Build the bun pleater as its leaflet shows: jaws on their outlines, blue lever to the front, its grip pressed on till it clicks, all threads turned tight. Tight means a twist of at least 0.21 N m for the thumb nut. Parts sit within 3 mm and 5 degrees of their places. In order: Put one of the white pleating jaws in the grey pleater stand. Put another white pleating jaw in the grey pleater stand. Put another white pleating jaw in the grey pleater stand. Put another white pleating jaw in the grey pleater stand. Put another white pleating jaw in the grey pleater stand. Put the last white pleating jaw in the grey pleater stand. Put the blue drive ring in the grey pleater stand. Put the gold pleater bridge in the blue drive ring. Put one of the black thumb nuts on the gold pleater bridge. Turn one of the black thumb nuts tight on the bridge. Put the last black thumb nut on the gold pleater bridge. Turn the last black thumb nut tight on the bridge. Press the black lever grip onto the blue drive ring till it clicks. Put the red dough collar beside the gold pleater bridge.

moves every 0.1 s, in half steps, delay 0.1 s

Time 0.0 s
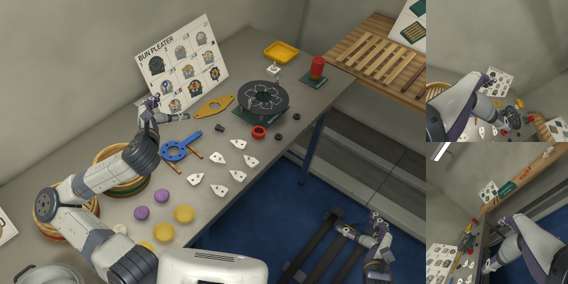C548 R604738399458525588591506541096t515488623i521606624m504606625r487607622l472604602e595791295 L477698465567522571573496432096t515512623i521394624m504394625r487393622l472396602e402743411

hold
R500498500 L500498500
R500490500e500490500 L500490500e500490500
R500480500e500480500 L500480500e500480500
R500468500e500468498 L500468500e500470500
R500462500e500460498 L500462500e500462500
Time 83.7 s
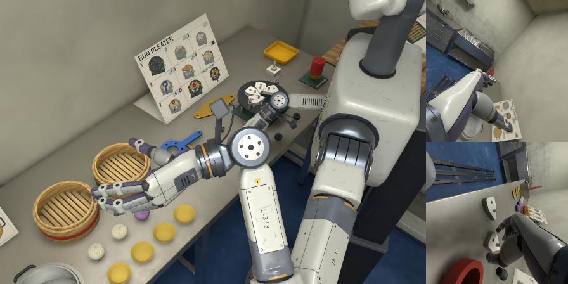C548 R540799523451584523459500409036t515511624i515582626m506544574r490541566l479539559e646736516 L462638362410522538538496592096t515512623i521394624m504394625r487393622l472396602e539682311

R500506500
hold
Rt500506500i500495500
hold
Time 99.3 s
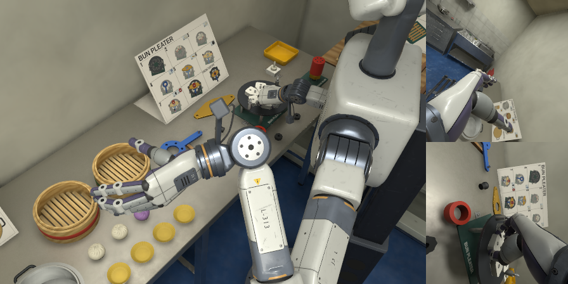C548 R565782559511584553402501519024t513520624i514572625m506545563r490543556l478542551e657734494 L462638362410522538538496592096t515512623i521394624m504394625r487393622l472396602e538682311

Rt500508499i501493499
Rt500499500i500501500
Rt500497500i499503500
Rt500496500i500504500
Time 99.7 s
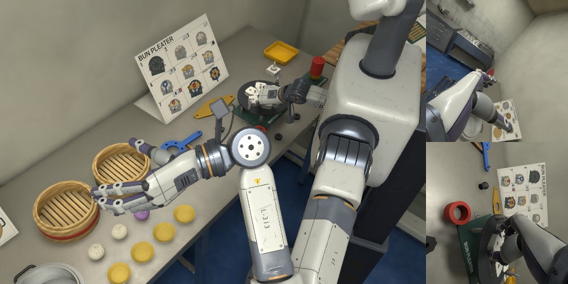C548 R565782559511584553402501519026t513518624i514574625m506545563r490543556l478542551e657734494 L462638362410522538538496592096t515512623i521394624m504394625r487393622l472396602e538682311

hold
Rm500500501r500499501l500500501
Rt501500500m500499505r500498504l501498503
Rm500498507r500499503l501497504
R499496496m500498508r500498506l501497504e505496505
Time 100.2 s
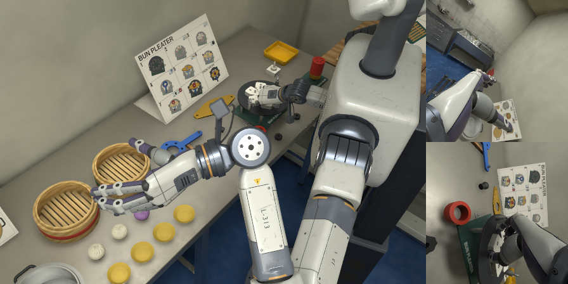C548 R565782559511584553402501519031t514515624i514577625m506544566r490542558l478541553e657734494 L462638362410522538538496592096t515512623i521394624m504394625r487393622l472396602e538682311

R499490494t501501500i501500500m500500506r500500504l500499505e508494510
R497474493498500502500m500501504r500500503e511492520
R494460497491498503500r500500502e511490532
R485454495483494503500r500500502
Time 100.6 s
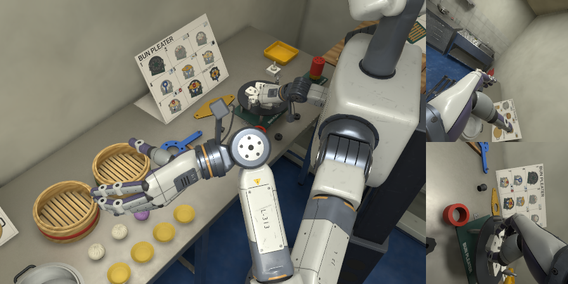C548 R564778558510585552402500519030t514516624i515577625m506544573r490541563l478539558e658733496 L462638362410522538538496592096t515512623i521394624m504394625r487393622l472396602e539682311

R475456493475492504500m500500501r500500502l501500501
R467462492471492505500r500500502
R465466492471492505500
R465476490473492505500r500499501
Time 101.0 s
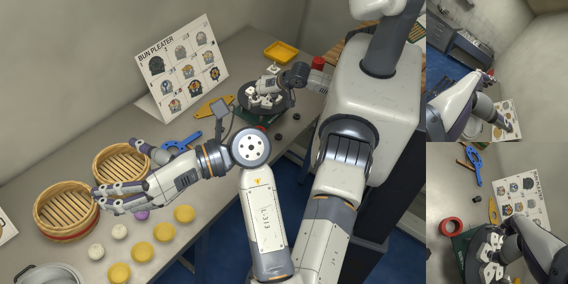C548 R559770556505593537401500513030t515516624i515577625m506544574r490541565l479539559e658731508 L463638362410522538538496592096t515512623i521394624m504394625r487393622l472396602e539682311

R470488488475494504500
R483496493484496501500
hold
hold
